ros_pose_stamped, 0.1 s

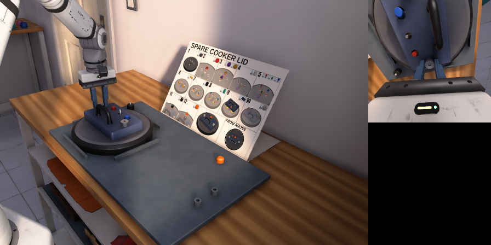R 613 152 96, 0 0 -100, -86 50 0, 24. Base. Camera -113 -517 557, 79 38 -48, 45 -89 3
pose: {position: {x: 0.6133, y: 0.1515, z: 0.0964}, orientation: {x: -0.498, y: 0.867, z: 0.001, w: 0.001}}
gripper: {position: 0.0240}
base: {forward: 0.0000, left: 0.0000, turn_left: 0.000}

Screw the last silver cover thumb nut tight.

pose: {position: {x: 0.6139, y: 0.1520, z: 0.0962}, orientation: {x: -0.452, y: 0.892, z: 0.001, w: 0.001}}
gripper: {position: 0.0004}
base: {forward: 0.0001, left: 0.0000, turn_left: 0.000}
